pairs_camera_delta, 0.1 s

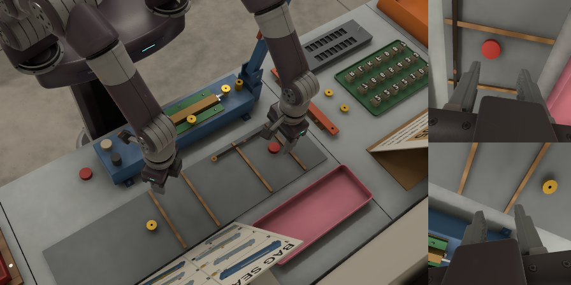R -123 92 960, -5 50 87, -33 81 -49, 40. L 174 -5 1054, -5 51 86, 57 72 -39, 52. Base. Camera 973, 5 -51 -86

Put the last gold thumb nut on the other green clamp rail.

R: position x=-20 y=+59 z=-10 rotation rx=+0.9 ry=-14.3 rz=-24.1 | L: position x=+0 y=+0 z=+0 rotation rx=+0.1 ry=+0.0 rz=+0.0 | base forward=+0 left=+0 turn_left=+0.0
